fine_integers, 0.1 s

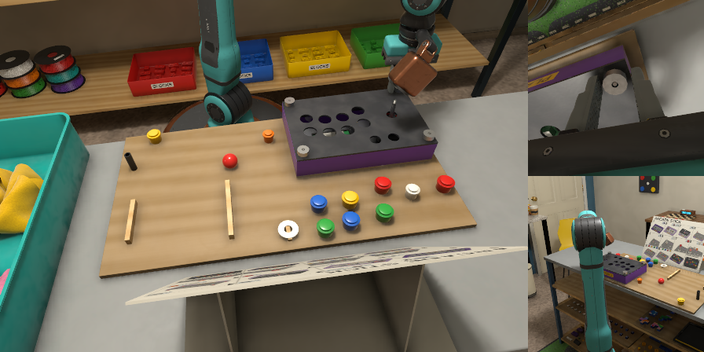R 558 282 87, -1 0 -100, 46 89 -1, 33. Camera 1074 -308 610, -61 25 -75, 45 89 -6
55815,28245,8722,-7365,-30488,71,3254

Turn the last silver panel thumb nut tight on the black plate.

55772,28146,8702,2830,-31281,15,3254
